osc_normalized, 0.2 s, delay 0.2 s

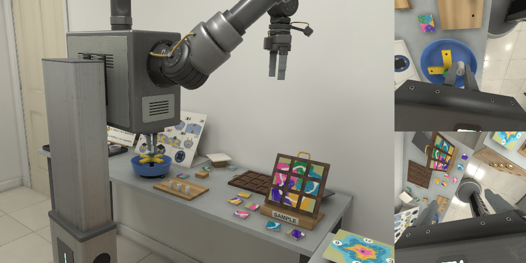R 402 -330 1338, 0 0 -100, -72 -70 0, 110. L 391 292 957, 0 0 -100, -99 16 0, 18. Base. Camera -545 -888 1415, 70 67 -24, 69 -72 2

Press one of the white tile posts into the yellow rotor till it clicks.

[0.000, 0.000, 0.000, 0.000, 0.000, 0.000, -1.00, 0.064, 0.241, -0.005, 0.005, 0.011, 0.067, 1.00, 0.000, 0.000, 0.000]
